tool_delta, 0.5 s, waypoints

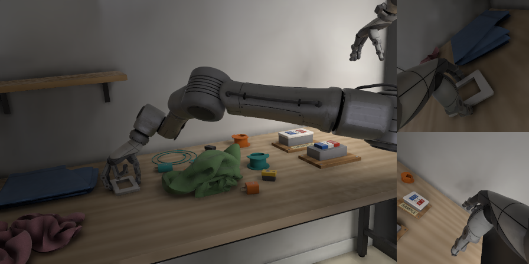R 629 85 1248, 0 100 0, -36 0 93, 104, tips 9 -10 133, 25 112 135, 7 113 135, -11 113 131. L -277 412 981, -1 100 -1, 91 1 42, 72, tips 11 -4 134, 26 -92 136, 7 -93 135, -11 -44 64. Base. Camera 427, -2 25 97, 100 7 0

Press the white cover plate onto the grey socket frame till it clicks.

R501500500 L462503431501500511486t502468497i499514499m500514497r500498496 B500500500
